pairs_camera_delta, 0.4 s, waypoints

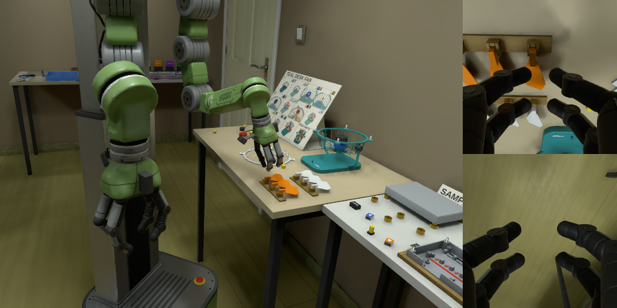R -169 144 616, -4 93 36, 69 -23 69, 35, tips 19 -26 146, 18 25 147, -18 25 147, -18 -25 146. L 132 32 1174, 24 86 45, -36 -35 86, 17, tips 18 16 147, 18 -16 147, -18 -17 146, -18 16 147. Base. Camera 516, 5 -93 -36

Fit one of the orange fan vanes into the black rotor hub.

R: position x=+1 y=-1 z=+0 rotation rx=+0.0 ry=+0.0 rz=-0.1 thumb thumb_x=+0 thumb_y=+0 thumb_z=+0 index index_x=+0 index_y=+0 index_z=+0 middle middle_x=+0 middle_y=+0 middle_z=+0 ring ring_x=+0 ring_y=+0 ring_z=+0 | L: position x=-18 y=+4 z=-7 rotation rx=+0.0 ry=-0.5 rz=-0.1 grip=+1 thumb thumb_x=+0 thumb_y=+0 thumb_z=+1 index index_x=+0 index_y=+0 index_z=+0 middle middle_x=+0 middle_y=+1 middle_z=+1 ring ring_x=+0 ring_y=+0 ring_z=+0 | base forward=+0 left=+0 turn_left=+0.0
